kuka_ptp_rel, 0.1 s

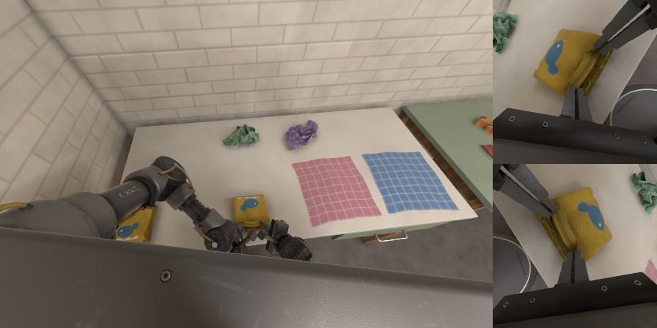R joints -1 26 -71 110 28 -47 -41, 317 -51 839, 55 38 -74, 83 -13 54, 3. L joints 49 5 -131 107 -37 -94 104, 298 46 841, 66 -14 -74, -71 -44 -55, 4. Torso joints 916. Base. Head 6 57. Camera 119 7 1598, 54 5 -84, 10 -99 0

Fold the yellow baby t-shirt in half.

R: GRIP(6.0)
L: GRIP(5.9)
